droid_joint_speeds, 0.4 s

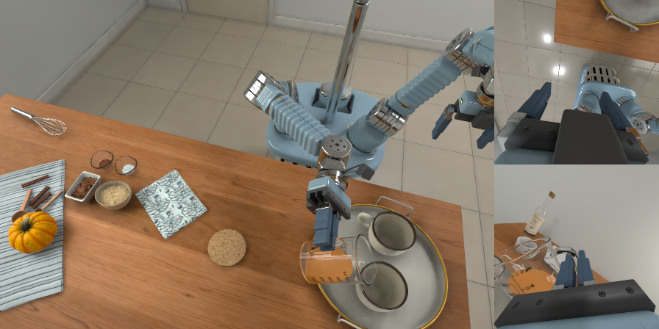R joints -10 45 43 68 -134 48 -139, 750 35 212, 100 6 7, 0 -67 74, 10. L joints -13 -2 0 70 -22 114 5, 364 308 179, 0 0 -100, 0 -100 0, 94. Torso joints 238. Camera 995 -25 774, -54 -20 -82, -31 95 -2

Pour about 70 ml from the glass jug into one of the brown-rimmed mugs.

[-0.10, 0.08, -0.04, -0.10, 0.00, -0.01, -0.14, 1.00, 0.00, 0.00, 0.00, 0.00, 0.00, 0.00, 0.00, 0.00, 0.000]
